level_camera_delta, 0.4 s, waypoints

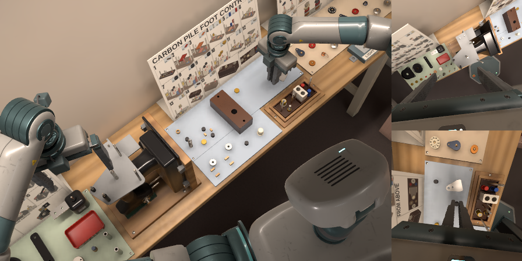R 160 1215 780, 0 100 1, 63 1 -78, 12. L -339 861 321, 0 100 0, 94 0 33, 128. Base. Camera 1260, -8 90 44, 100 9 0

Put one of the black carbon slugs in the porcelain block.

R569466461498499500488 L501500500500500500500 B500500500
